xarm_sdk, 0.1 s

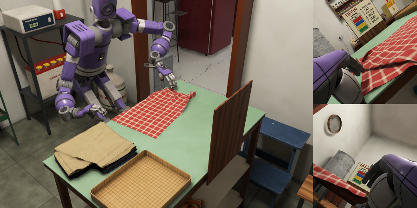R 427 -339 798, 79 42 -45, 40 21 89, 45, tips 15 17 124, 21 77 126, 4 77 125, -12 77 122. L 512 134 814, 41 -10 -91, -88 23 -42, 90, tips 15 5 125, 21 -99 125, 4 -99 125, -12 -100 122. Base. Camera 1577 -1178 1766, -56 63 -54, 75 66 -2
right.set_servo_cartesian([426.9, -339.1, 798.2, 116.6, -0.1, 117.8])
right.set_gripper_position(400)
right.move_thumb(14.9, 16.6, 124.3)
right.move_index(20.9, 76.9, 125.6)
right.move_middle(3.9, 76.5, 125.2)
right.move_ring(-12.5, 77.5, 121.6)
left.set_servo_cartesian([511.6, 133.5, 813.8, -155.1, 0.2, -104.7])
left.set_gripper_position(794)
left.move_thumb(15.0, 5.3, 124.5)
left.move_index(21.0, -99.4, 125.5)
left.move_middle(4.1, -99.4, 125.4)
left.move_ring(-12.5, -99.7, 122.0)
base.move(0.0, 0.0, 0.0)

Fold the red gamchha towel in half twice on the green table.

right.set_servo_cartesian([430.3, -338.2, 802.0, 121.2, -0.2, 115.8])
right.set_gripper_position(445)
right.move_thumb(14.9, 13.9, 124.3)
right.move_index(20.9, 79.5, 125.6)
right.move_middle(3.9, 79.1, 125.2)
right.move_ring(-12.4, 80.0, 121.6)
left.set_servo_cartesian([511.6, 133.5, 812.8, -155.0, 0.2, -104.7])
left.set_gripper_position(796)
left.move_index(20.9, -99.5, 125.4)
left.move_middle(4.2, -98.9, 125.6)
base.move(0.2, 0.0, 0.0)
